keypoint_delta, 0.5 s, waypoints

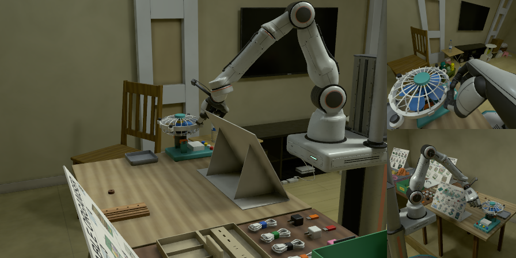R 26 459 1822, -44 86 25, 38 -8 92, 0, tips 27 50 154, 26 79 156, 9 64 90, -15 61 80, -31 60 72. Base. Camera 631, 0 26 97, 100 1 0

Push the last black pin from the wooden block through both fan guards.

R500506501503501504500501496t502524487i504480489m500500501r501500500l501500500 B500500500
